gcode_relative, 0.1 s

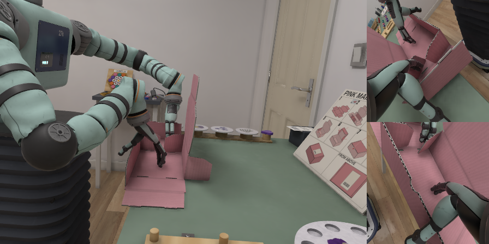R 368 -52 828, -29 -13 -95, 88 35 -31, 81, tips 13 -21 97, 18 100 98, 3 101 99. L 438 177 848, 4 27 -96, -7 96 27, 81, tips 13 27 94, 18 -105 94, 4 -105 95. Base. Camera 480 -812 1117, 1 98 -21, 100 1 8

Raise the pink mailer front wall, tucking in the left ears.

T2 G91 G1 X6.2 Y-10.6 Z0.7 A0.2 B-1.8 C-0.4 S80.6
